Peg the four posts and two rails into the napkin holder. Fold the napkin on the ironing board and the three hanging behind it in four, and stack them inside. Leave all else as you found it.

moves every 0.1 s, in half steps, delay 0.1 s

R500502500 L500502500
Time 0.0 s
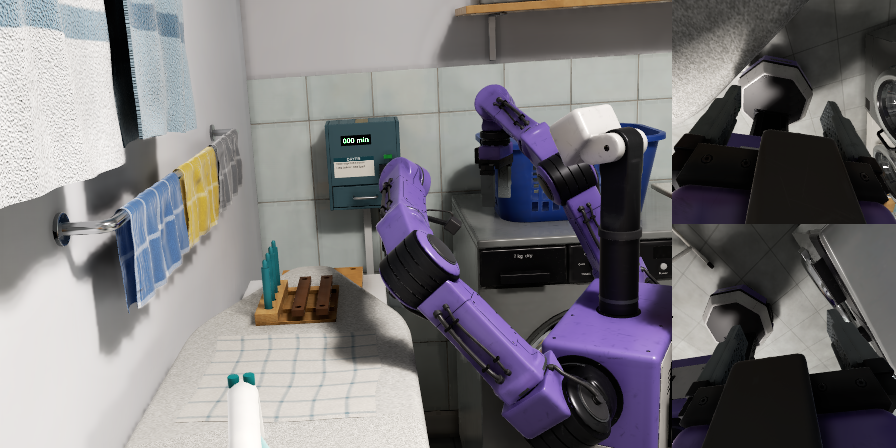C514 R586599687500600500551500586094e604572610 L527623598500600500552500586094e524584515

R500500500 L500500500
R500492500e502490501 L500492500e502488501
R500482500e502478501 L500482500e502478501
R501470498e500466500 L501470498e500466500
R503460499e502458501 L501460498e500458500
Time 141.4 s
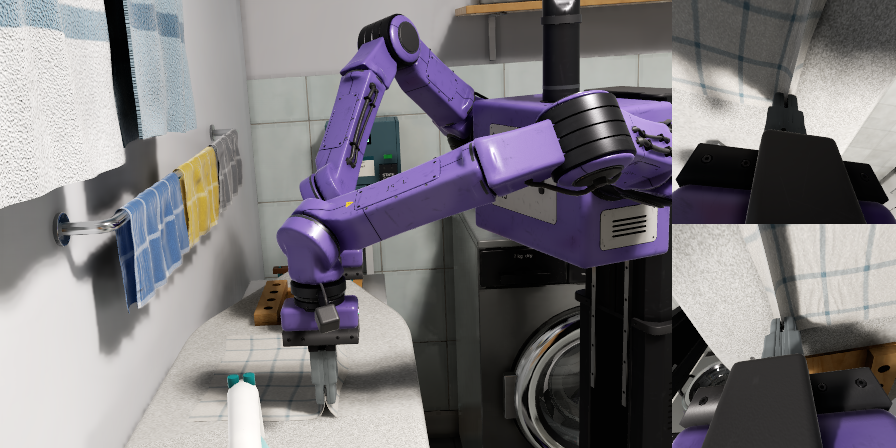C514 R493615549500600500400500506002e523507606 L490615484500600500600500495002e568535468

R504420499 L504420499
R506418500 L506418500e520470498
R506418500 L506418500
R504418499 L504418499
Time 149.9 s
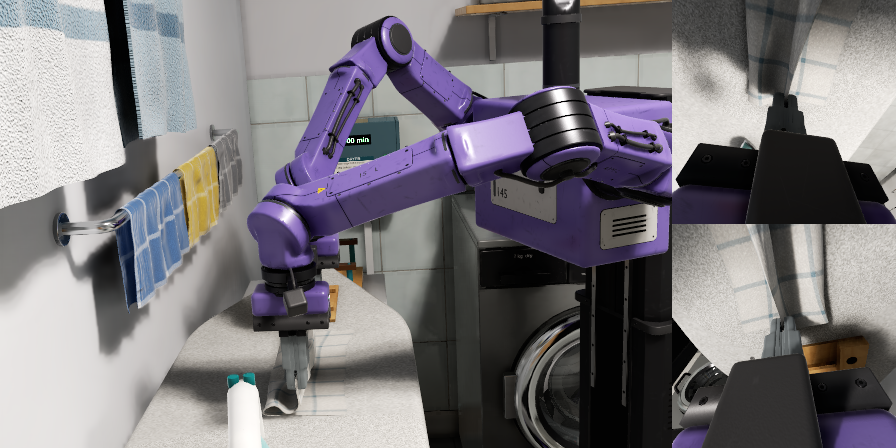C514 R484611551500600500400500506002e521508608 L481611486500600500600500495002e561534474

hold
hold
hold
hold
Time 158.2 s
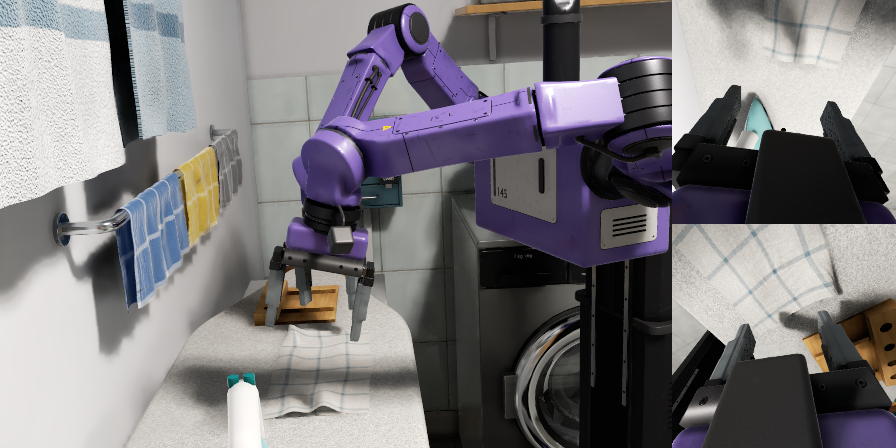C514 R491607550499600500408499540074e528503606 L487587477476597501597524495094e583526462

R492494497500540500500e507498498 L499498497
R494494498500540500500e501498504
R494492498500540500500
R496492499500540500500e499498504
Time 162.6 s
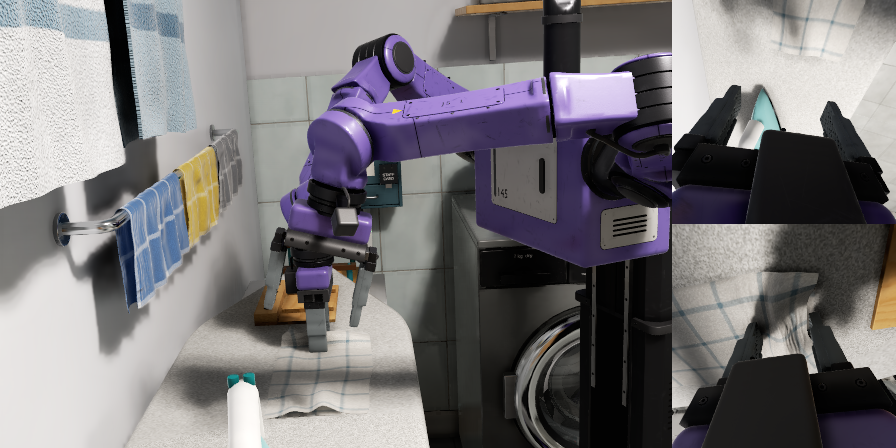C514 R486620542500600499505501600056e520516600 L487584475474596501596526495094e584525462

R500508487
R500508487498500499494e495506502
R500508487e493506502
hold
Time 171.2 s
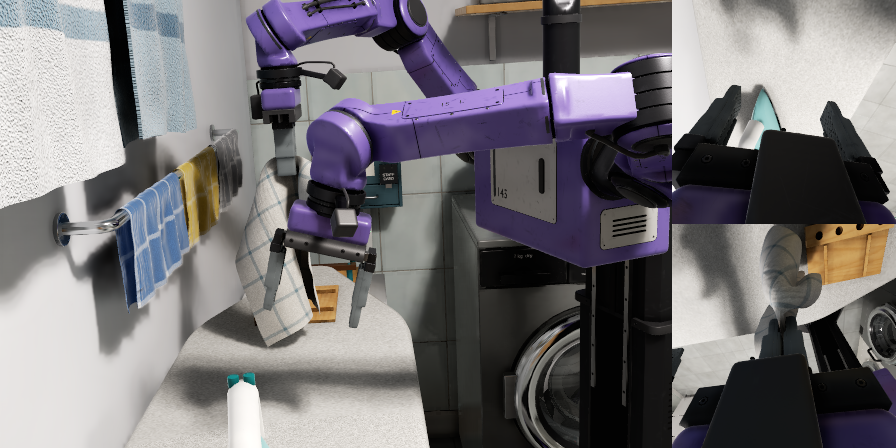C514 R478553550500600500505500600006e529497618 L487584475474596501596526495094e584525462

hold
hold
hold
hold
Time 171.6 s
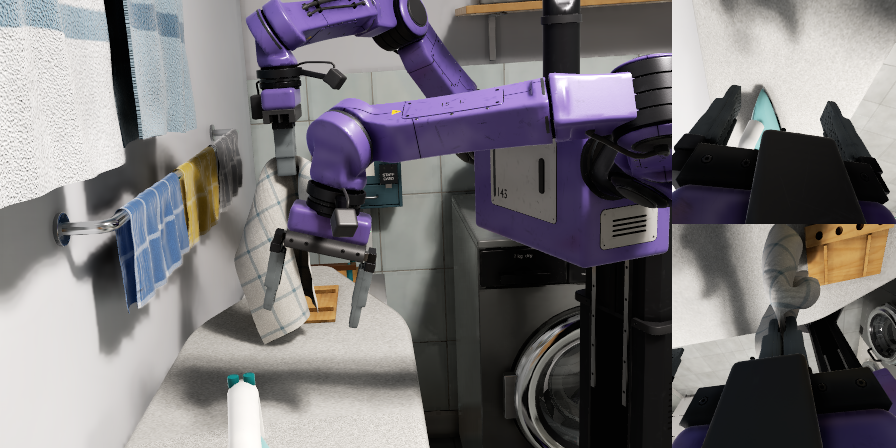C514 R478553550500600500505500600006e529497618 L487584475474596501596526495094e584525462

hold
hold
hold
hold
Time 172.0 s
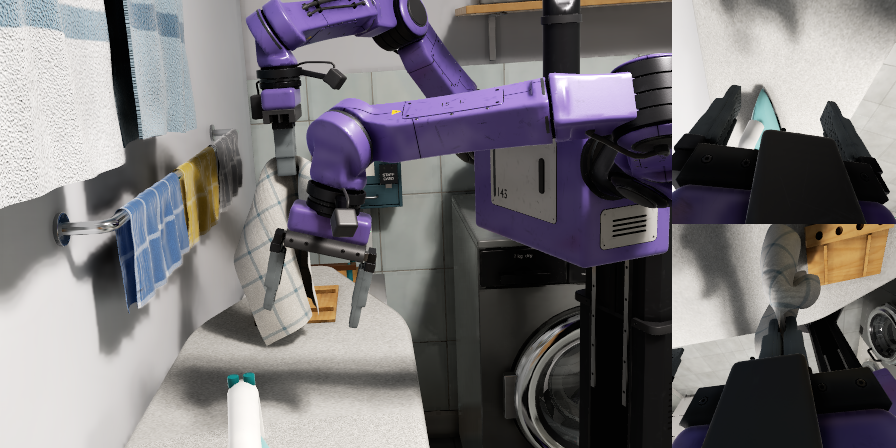C514 R478553550500600500505500600006e529497618 L487584475474596501596526495094e584525462

hold
hold
hold
hold
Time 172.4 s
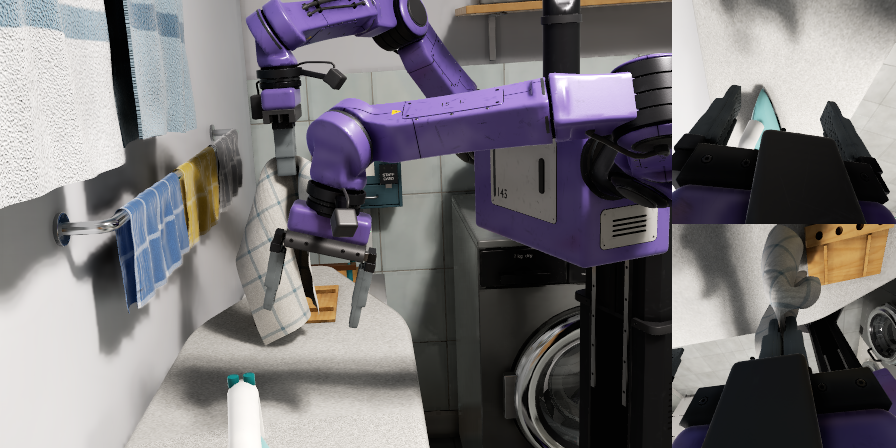C514 R478553550500600500505500600006e529497618 L487584475474596501596526495094e584525462

hold
hold
hold
hold
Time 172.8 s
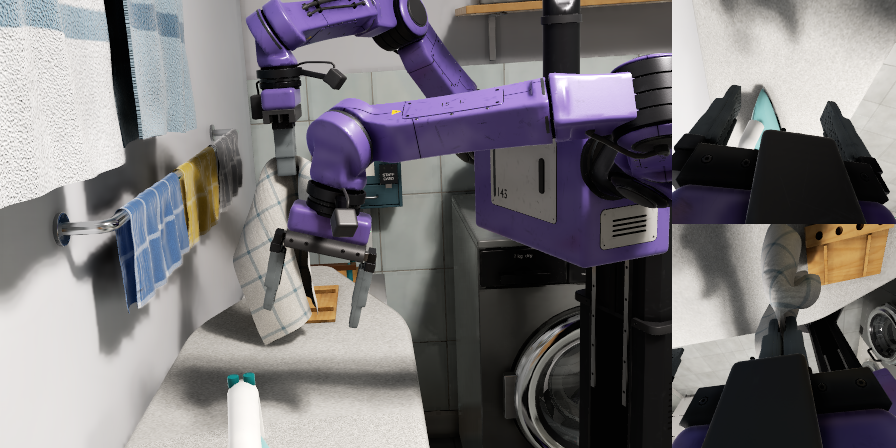C514 R478553550500600500505500600006e529497618 L487584475474596501596526495094e584525462

hold
hold
hold
hold
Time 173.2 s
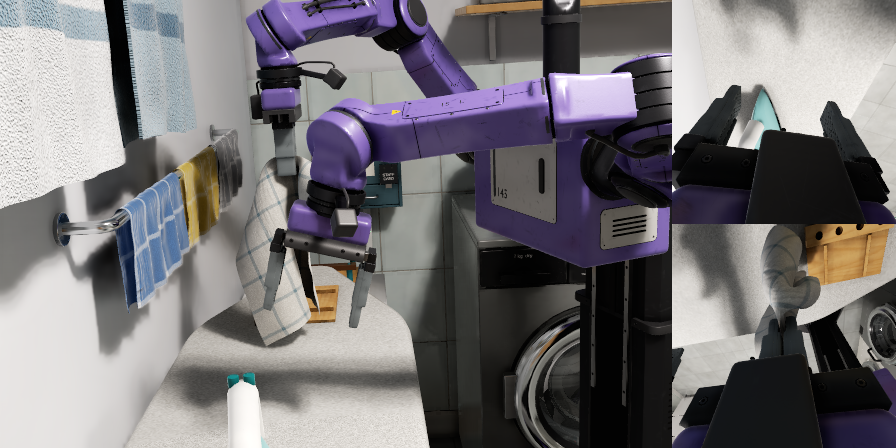C514 R478553550500600500505500600006e529497618 L487584475474596501596526495094e584525462

hold
hold
hold
hold
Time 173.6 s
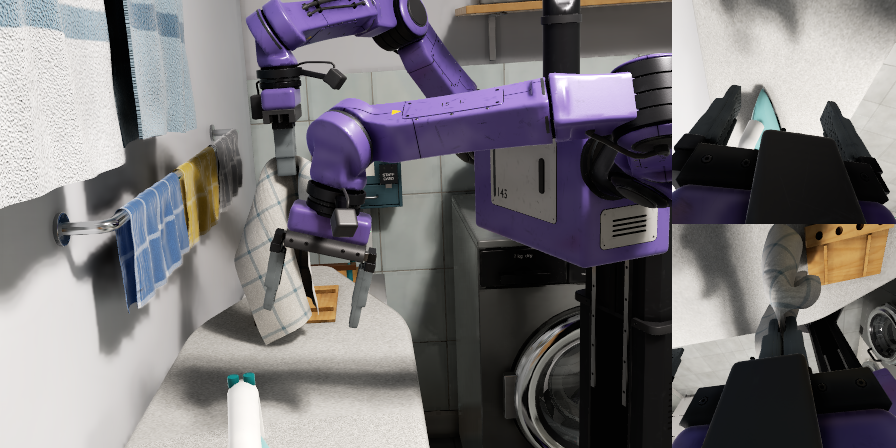C514 R478553550500600500505500600006e529497618 L487584475474596501596526495094e584525462

hold
hold
hold
hold
hold
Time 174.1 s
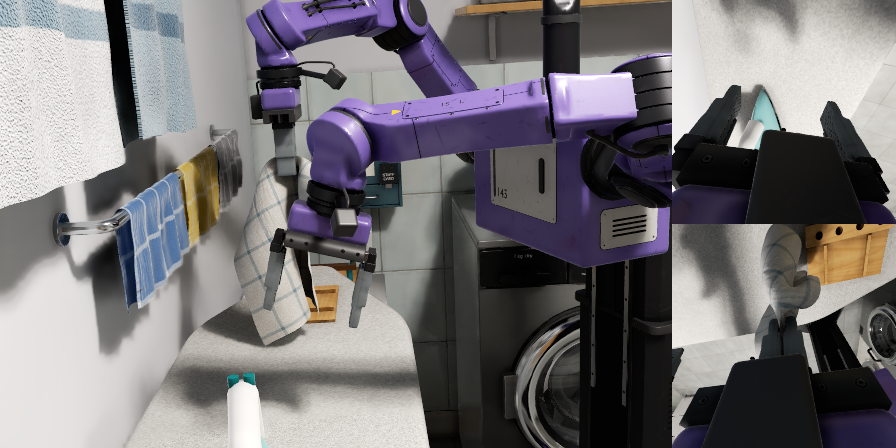C514 R478553550500600500505500600006e529497618 L487584475474596501596526495094e584525462

hold
L499500502503500499500
L499494508514500496500
L497486516528500493500
L495480521537500492500
L495478521541500491500
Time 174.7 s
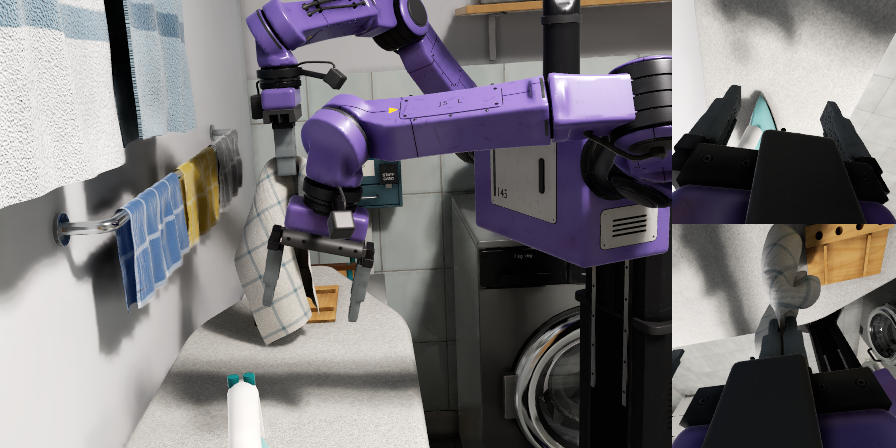C514 R478552550500600500505500600006e529497618 L487582476476597509597525497094e584526462

L496476524542500489500
L497476522542498489500
L495474521540500488500
L495474521539500490500
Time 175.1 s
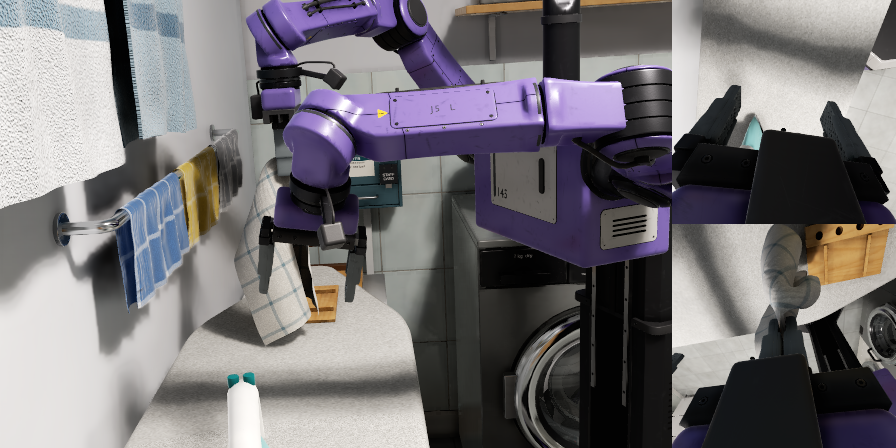C514 R478553550500600500505500600006e529497618 L486577481483592536598517504094e580528463

L495474521541500491500
L495474521541498491500
L495474521542500489500
L495474521540500488500
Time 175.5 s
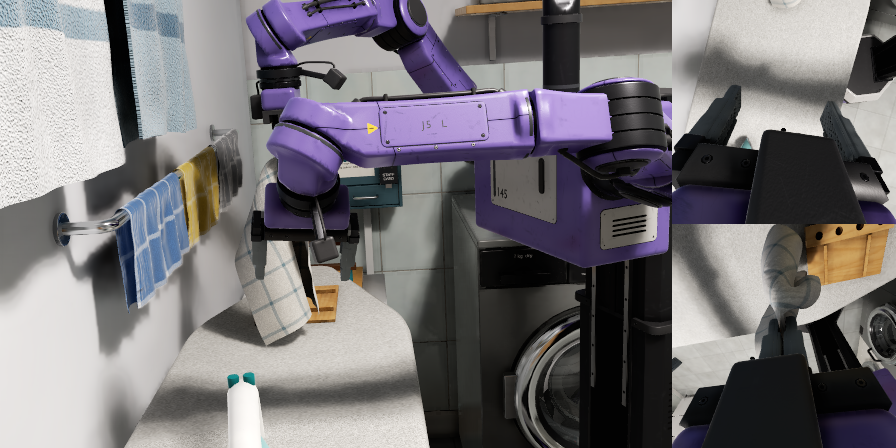C514 R478553550500600500505500600006e529497618 L485573484487582556599511507094e576531464

L495472520539500490500
L495474520537500492500
L498482512527500495500
hold
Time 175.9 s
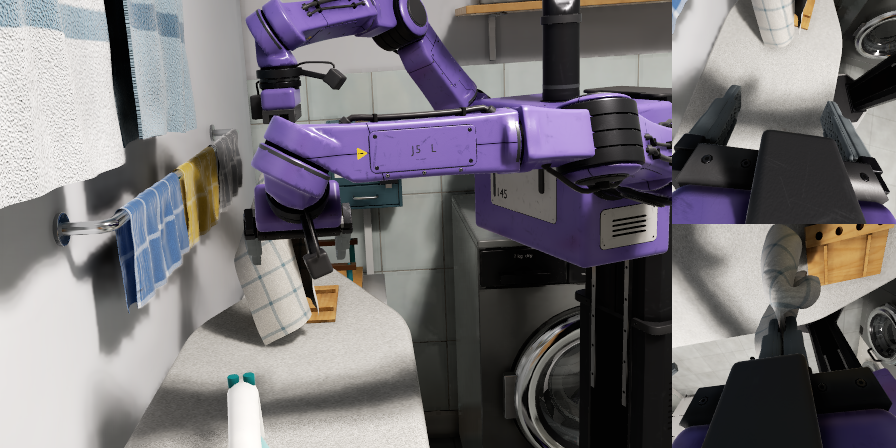C514 R478553550500600500505500600006e529497618 L484567488492564576600501509094e570535466

hold
hold
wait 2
L501502503
hold
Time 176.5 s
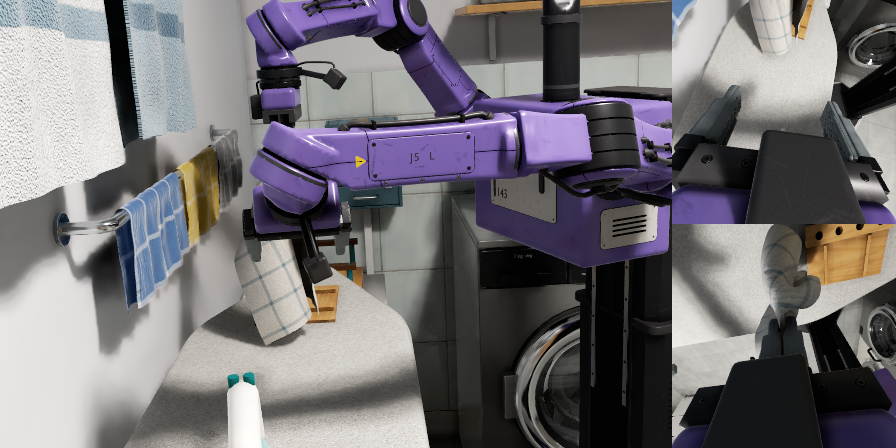C514 R478552550500600500505500600006e529497618 L484566488493562578600500509094e569536466

L501502503
hold
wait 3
R501494503500486500500
R505488504500474500500
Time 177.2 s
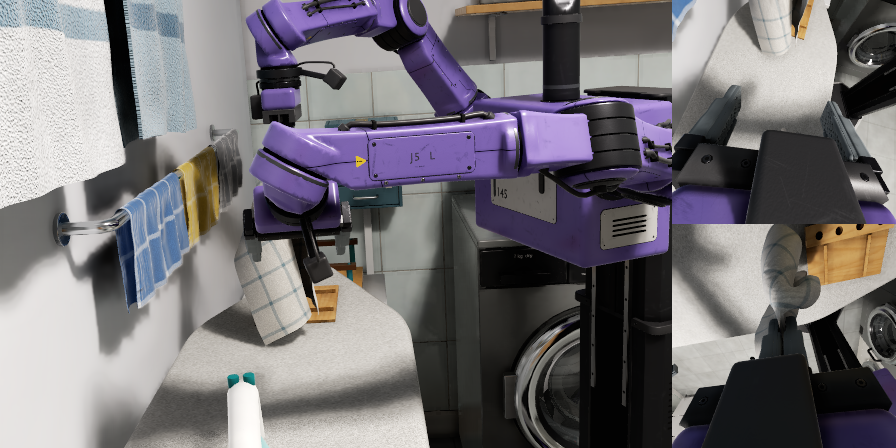C514 R478553550500600500505500600006e529497618 L484566489493562578600500509094e570536466

R504484506500464500500
R506484506500464500500
R504484506500464500500
R505486504500464500500
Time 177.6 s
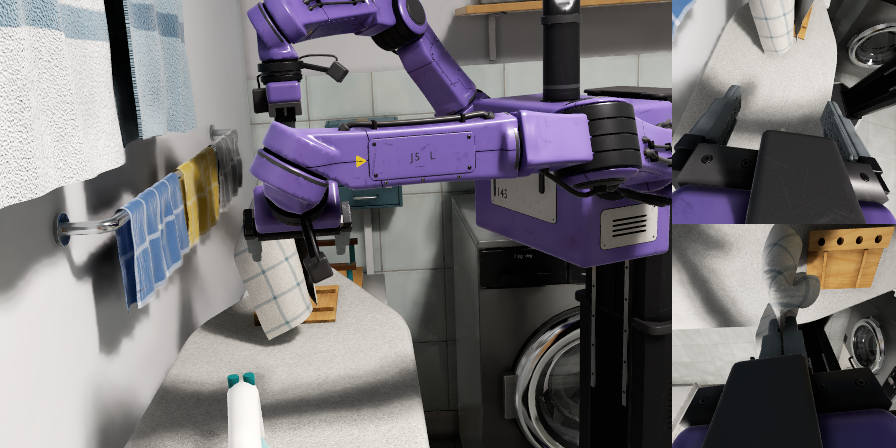C514 R479550551500600500486500599006e528497619 L484566489493562578600500509094e570536466

R505490504500464500500
R503496503500464500500
R502500505502464501500
R502504505500464500500
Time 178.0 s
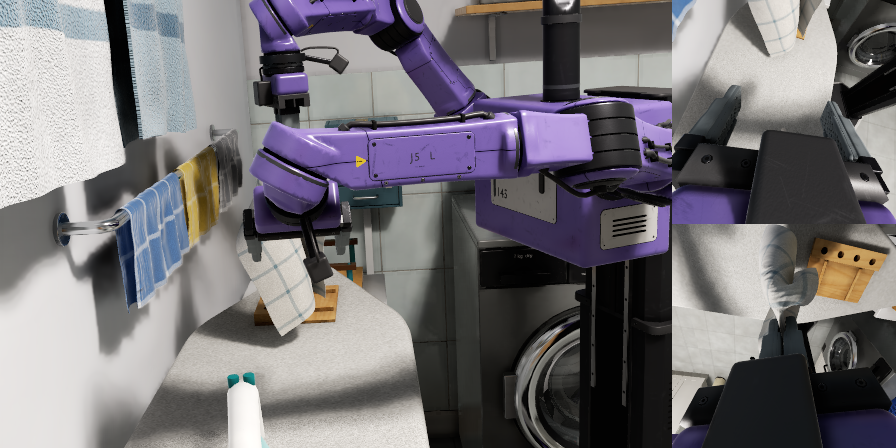C514 R480547552500600500464500593006e527497621 L484566489493562578600500509094e570536466

R503504503500464500500
R503502503500466500500e485506512
R503502503500466500500
R502502505500464500500
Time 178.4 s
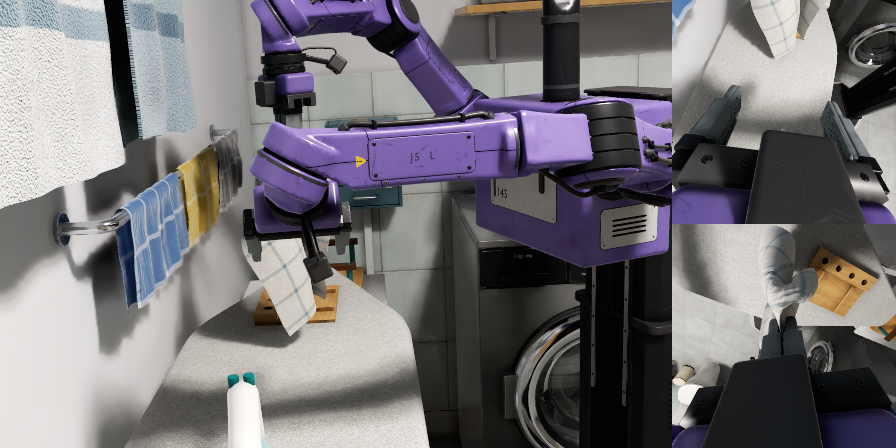C514 R480547552500600500446500584006e525497623 L484566489493562578600500509094e570536466

R502502505500464500500
R503502503500464500500
R503502503500466500500
R503502503500464500500
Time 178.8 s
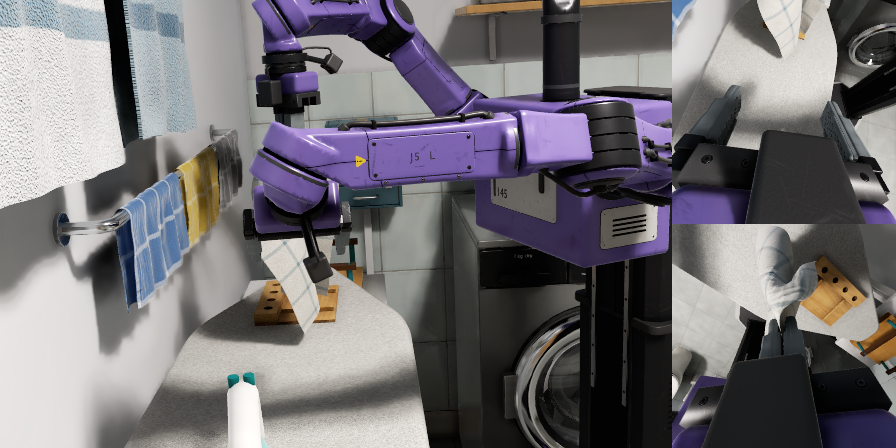C514 R480547553500600500426500568006e523498625 L484566489493562578600500509094e570536466

R501502504500464500500
R503502503500464500500
R503502503500466500500
R503502503500466500500
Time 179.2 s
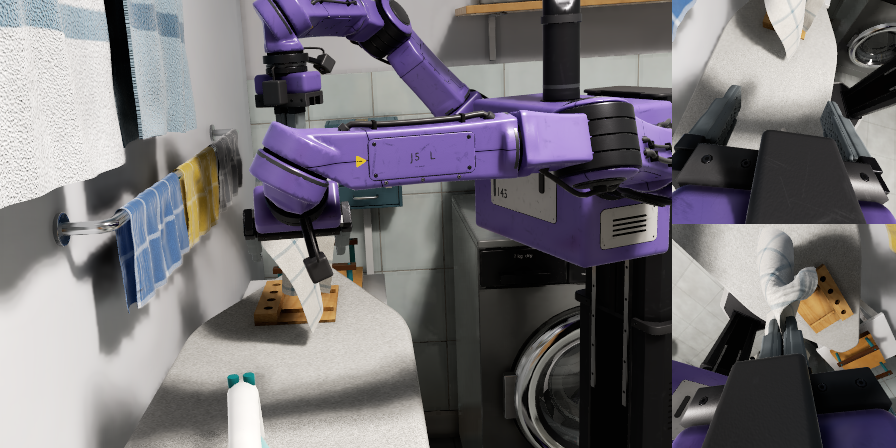C514 R481547553500600500413500549006e522499627 L484566489493562578600500509094e570536466

R503502503500464500500
R503502503500464500500e486512510
R503502503500464500500
R501502504500466500500
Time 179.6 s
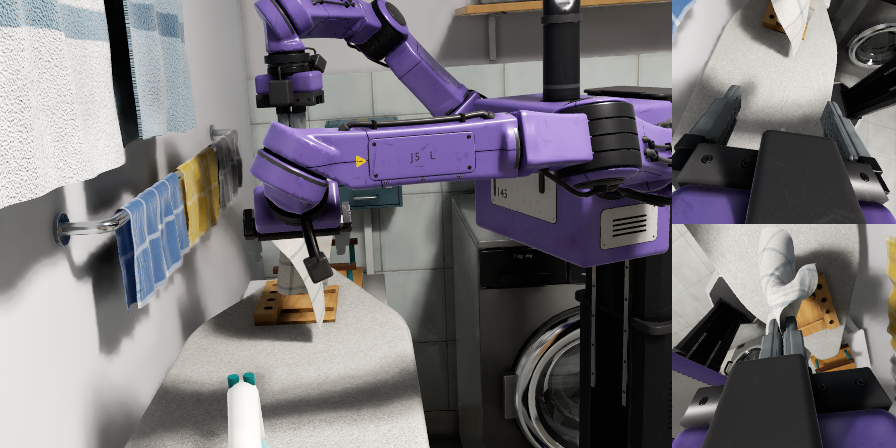C514 R481547554500600500405500531006e520500628 L484566489493562578600500509094e570536466

R501502504500466500500
R503502503500464500500
R503502503500464500500
R503502503500464500500
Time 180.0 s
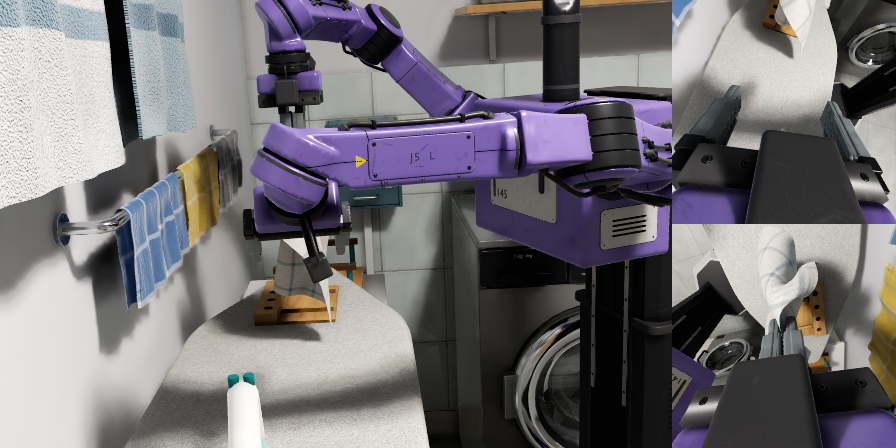C514 R482547555500600500400500506006e518502630 L484566489493562578600500509094e570536466

R503502503500464500500
R503502503500466500500
R501502503500478500500
R501502503500490500500
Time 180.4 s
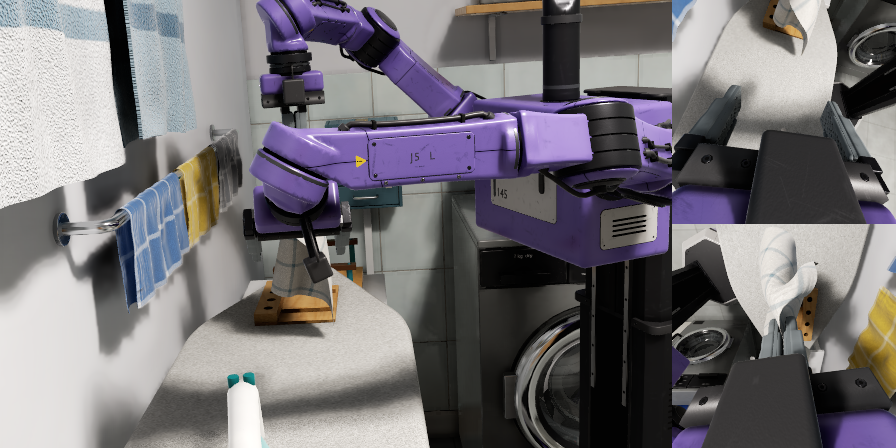C514 R482547555500600500401500486006e516504631 L484566489493562578600500509094e570536466

hold
hold
hold
hold
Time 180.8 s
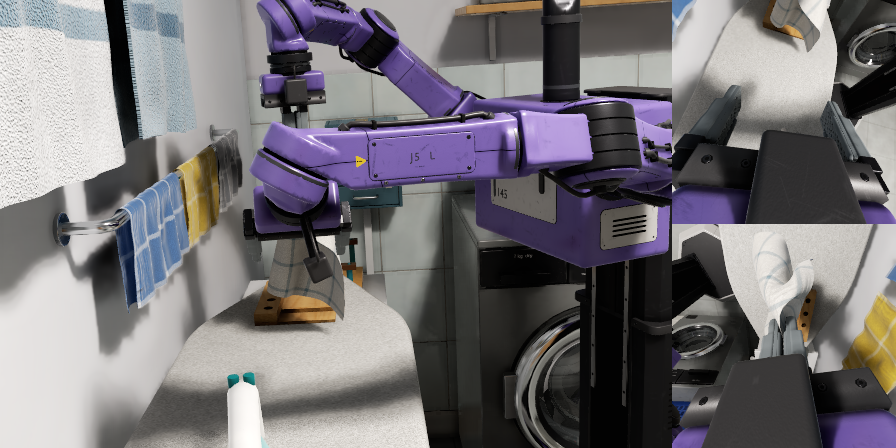C514 R482547555500600500402500479006e516504632 L484566489493562578600500509094e570536466

hold
hold
hold
hold
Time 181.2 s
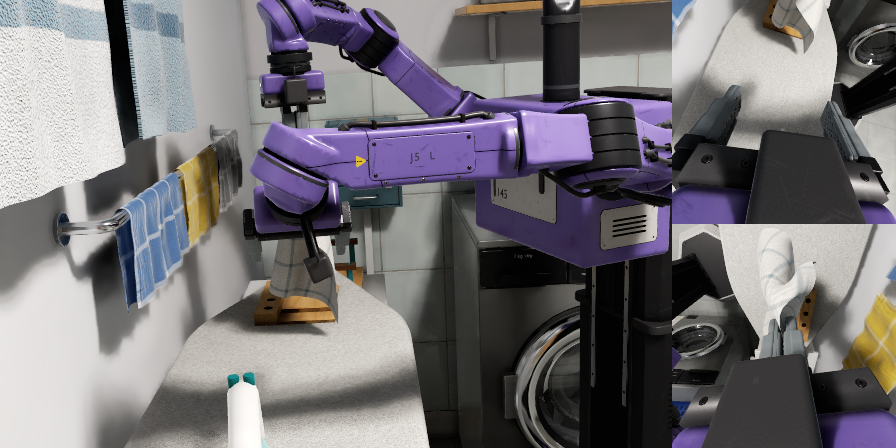C514 R482547555500600500402500479006e516504632 L484566489493562578600500509094e570536466

hold
hold
hold
hold
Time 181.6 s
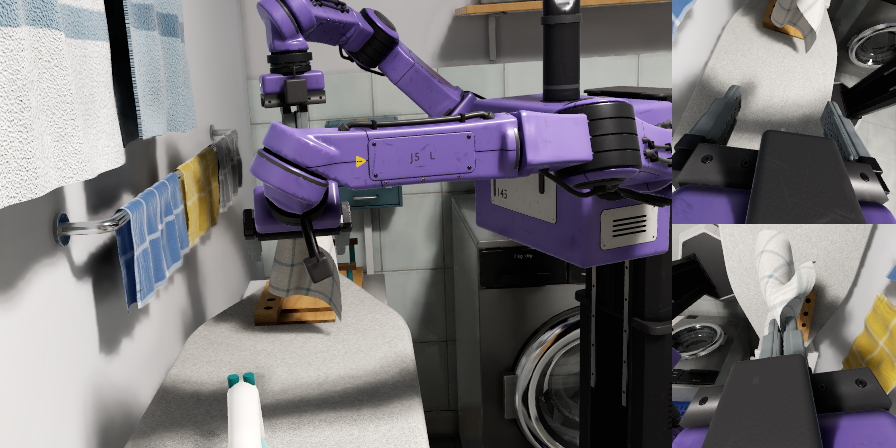C514 R482547555500600500402500479006e516504632 L484566489493562578600500509094e570536466

hold
hold
hold
hold
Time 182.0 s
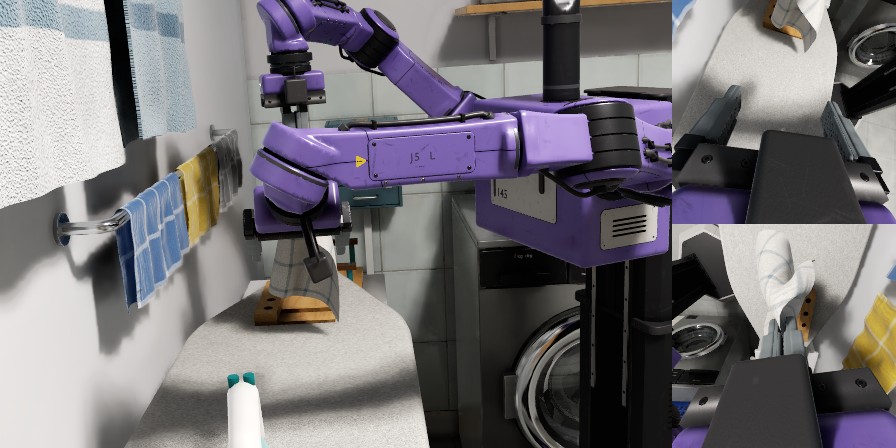C514 R482547555500600500402500479006e516504632 L484566489493562578600500509094e570536466

hold
hold
hold
hold
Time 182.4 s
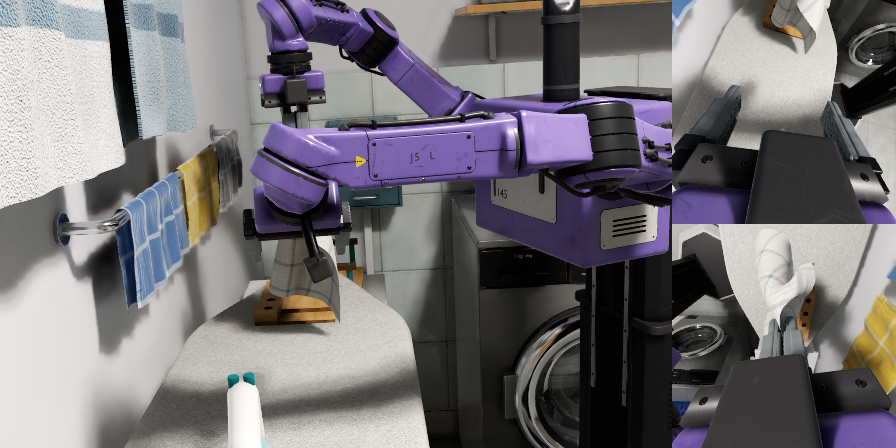C514 R482547555500600500402500479006e516504632 L484566489493562578600500509094e570536466

hold
hold
hold
hold
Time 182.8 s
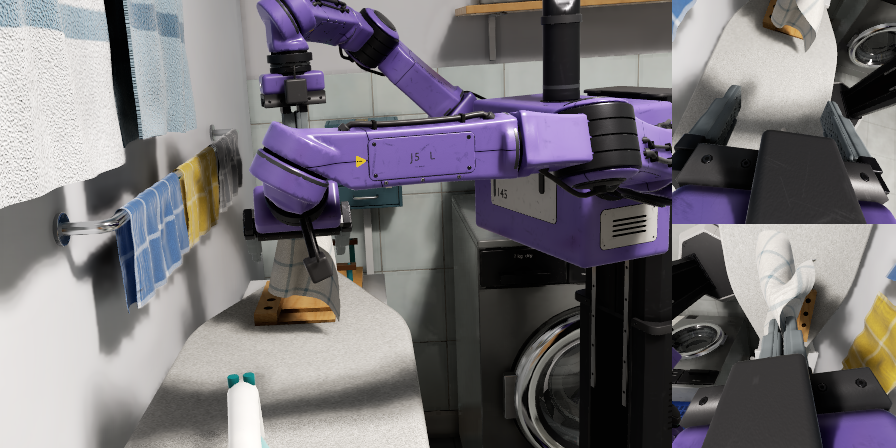C514 R482547555500600500402500479006e516504632 L484566489493562578600500509094e570536466

hold
hold
hold
hold
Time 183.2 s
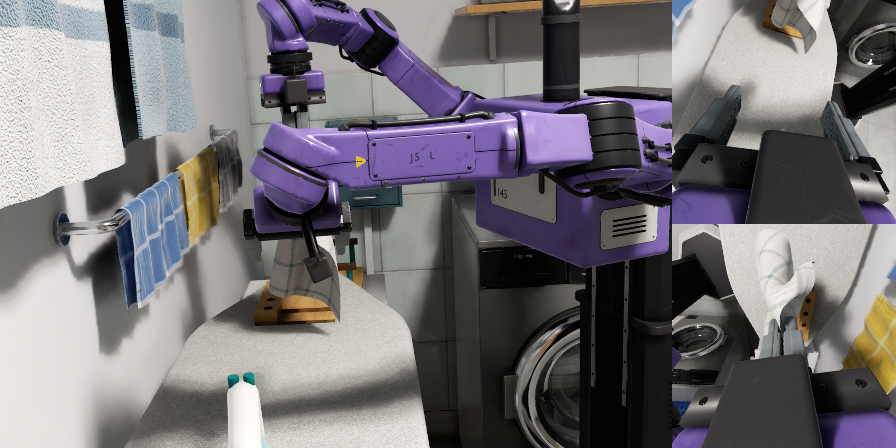C514 R482547555500600500402500479006e516504632 L484566489493562578600500509094e570536466

R500502500500486500500 L504504518508498501460
R500502500500472500500 L507508534516496501460
R500502500500462500500e486514504 L510510546523496502460
R500502500500460500500 L510510546525496502500
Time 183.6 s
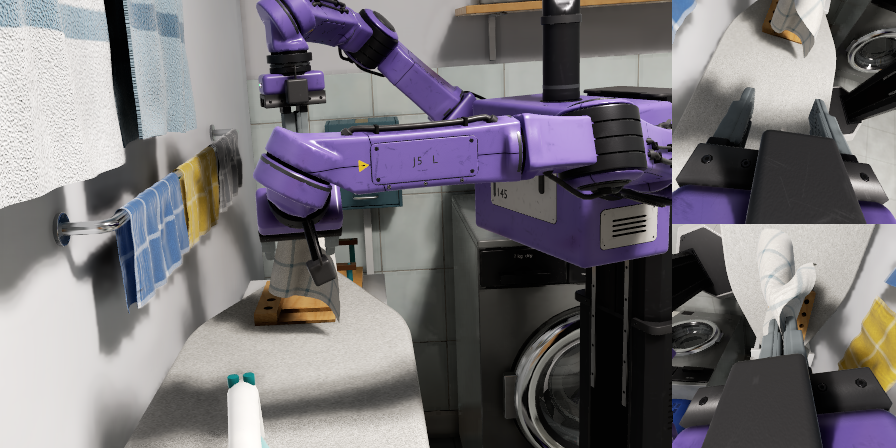C514 R482547555500600500404500472006e515504632 L485567492492558581599500510054e571537464

R500504500500460500500 L509510548526494505500
R500504500500460500500 L509510548526494505500
R502502501500460500500 L510510546524494504500
R502502501500460500500 L510510544524496504500
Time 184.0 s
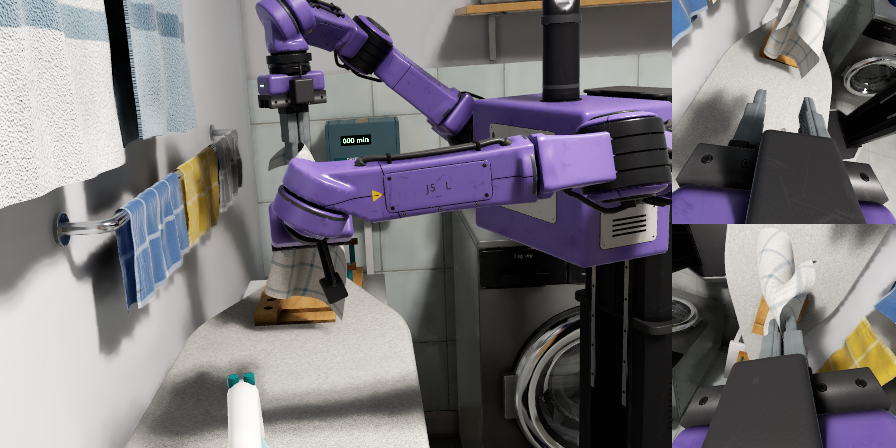C514 R482548555500600500414500448006e513507632 L486568500488545589599501513040e576540461

R500502500500462500500 L508508545524496504500
R499502502500462500500 L508510545525496502500
R499502502500460500500e487516502 L508510545525496502500
R500502500500460500500 L510510544524496504500e517532489
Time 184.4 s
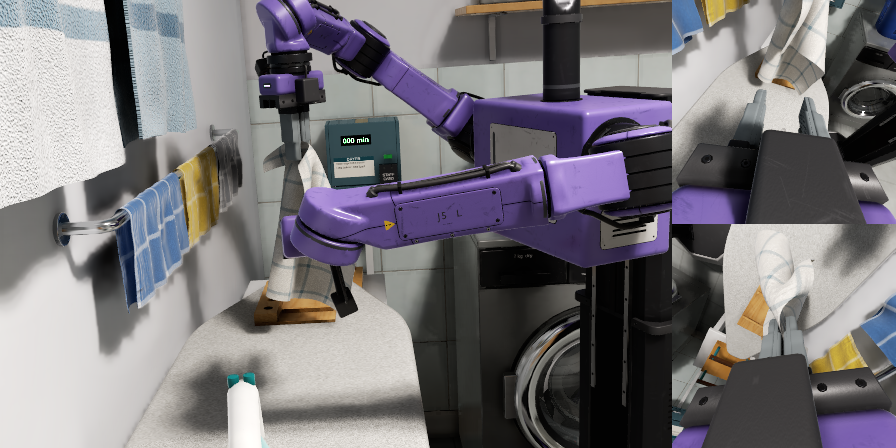C514 R482547555500600500430501429006e511509632 L488569509484530594599501516040e580544458

R500502500499460502500 L510508546526496505500
R500502500500462500500 L510510544524494504500
R502502501500462500500 L510510544525494502500
R502502501500464500500 L509508541524496504500
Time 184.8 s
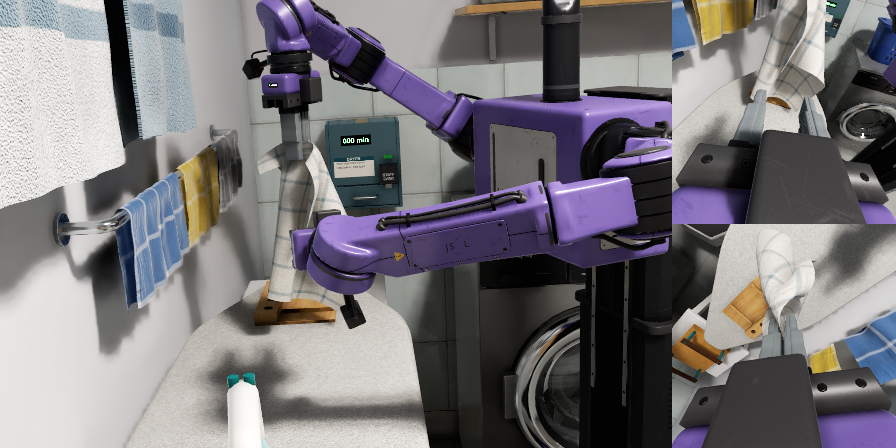C514 R482547555500600500448500415006e509512633 L489571516481517597598500519040e582549457

R500502500500474500500 L505508527516498503500
L504504514
R500502500
hold
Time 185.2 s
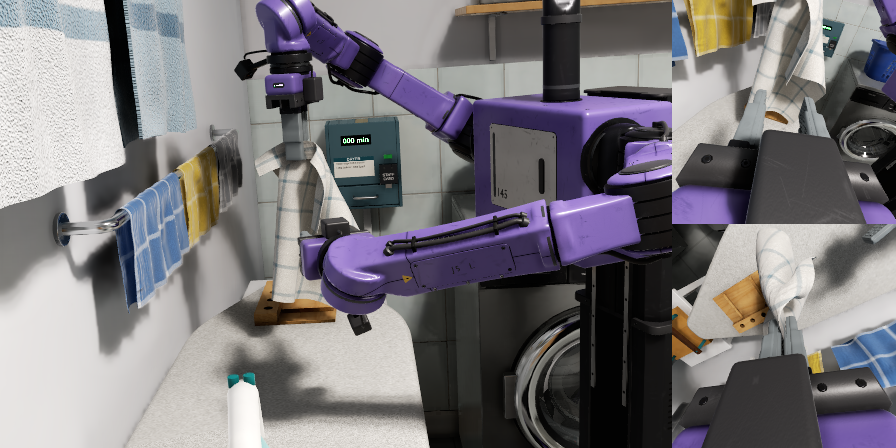C514 R482547555500600500466500406006e508513632 L490572522479504598598500521040e583553456

L500502500
hold
hold
hold
